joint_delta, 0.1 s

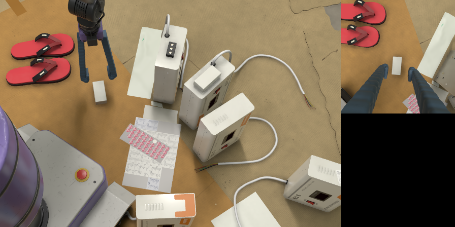R joints -14 92 93 3 -4 -32, 586 137 169, -2 -1 -100, 68 -73 -1, 72. Torso joints 56. Camera -23 -502 1718, 37 19 -91, 55 -83 5

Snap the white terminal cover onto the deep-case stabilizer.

R497547451465493512500
